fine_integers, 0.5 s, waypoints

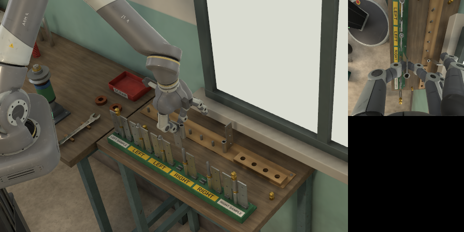R 509 26 221, 3 14 -99, 86 50 10, 0, tips 0 -10 175, 30 95 176, 0 10 178, -30 95 176. Camera 301 -1243 1365, 12 75 -65, 95 -27 -14
50904,2620,22052,-15267,-26818,-2163,0,0,-1036,17495,3034,9476,17592,0,960,17758,-3034,9492,17638

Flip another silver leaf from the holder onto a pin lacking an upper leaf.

49859,1817,18947,-15141,-26561,-2530,51,0,1086,16359,3034,9486,17583,0,-2374,15725,-3034,9447,17658
